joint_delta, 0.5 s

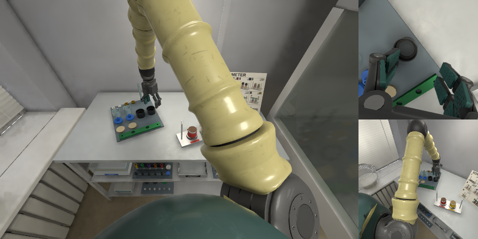R joints 131 4 -12 94 11 -38 49, 790 -372 123, -1 0 -100, -93 -36 1, 76. Torso joints 706. Head -39 45. Camera 114 -51 706, 55 -44 -71, -63 -78 0

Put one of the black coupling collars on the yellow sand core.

R447495500436523492533500 E501500
